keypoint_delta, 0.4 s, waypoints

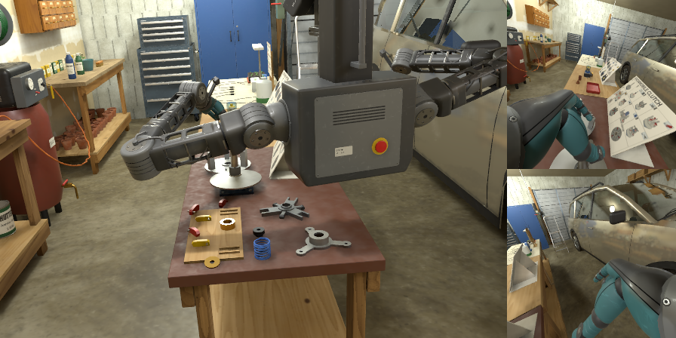R 488 388 1881, -48 75 46, 69 0 73, 65, tips 17 -6 124, 15 103 124, 6 44 75, -10 40 66. L -113 423 1705, 66 72 21, 31 -2 -95, 35, tips 16 -13 124, 15 -81 126, 6 -44 74, -10 -40 66. Base. Camera 704, -2 34 94, 100 6 0

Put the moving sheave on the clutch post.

R499500500496500495506500506t499493499i501503499m500500500r500500500 L500499500497501505500500496t500500500i500500500m500500499r500500499 B500500500
